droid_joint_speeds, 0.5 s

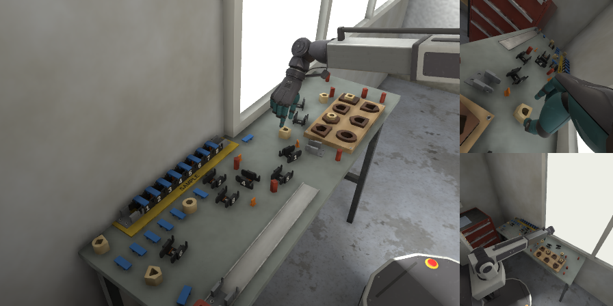R joints -11 77 230 37 -84 -104, 678 233 69, 0 0 -100, -31 95 0, 25, tips 15 17 122, 15 78 123, 6 37 86, -9 31 78, -18 32 70. Torso joints 689. Base. Camera -68 1010 761, 63 -46 -62, -59 -81 0

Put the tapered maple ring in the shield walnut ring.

[0.00, -0.11, 0.019, 0.01, 0.08, -0.07, 0.91, 0.000, 0.029, 0.001, 0.000, -0.009, 0.000, 0.000, 0.000, 0.000, 0.000, 0.000, 0.000, 0.000, 0.000, 0.000, 0.000, 0.000, 0.000, 0.000]
